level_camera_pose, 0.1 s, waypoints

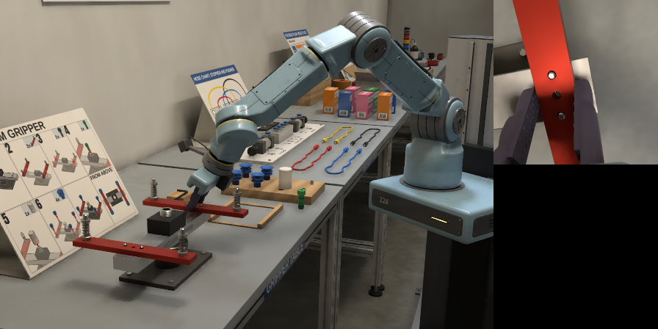R -102 433 1356, -43 88 19, 36 -2 93, 31. Base. Camera 511, 0 25 97, 100 -1 0
R474608589457588519536498593031 B500500500

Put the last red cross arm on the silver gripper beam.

R474609589456588520536497593000
